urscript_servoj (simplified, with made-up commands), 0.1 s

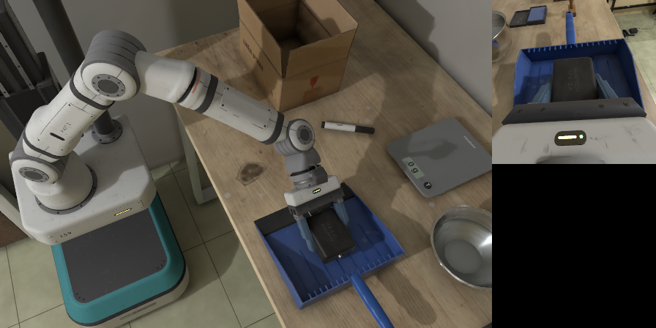R joints -60 35 90 108 -49 108, 534 509 42, 82 0 -57, -1 -100 -1, 75. Torso joints 348. Camera 769 201 868, -49 23 -84, 43 90 0
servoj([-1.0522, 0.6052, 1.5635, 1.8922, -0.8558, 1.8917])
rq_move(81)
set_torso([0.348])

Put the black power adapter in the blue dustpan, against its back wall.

servoj([-1.0345, 0.6261, 1.5396, 1.8872, -0.8427, 1.8826])
rq_move(104)
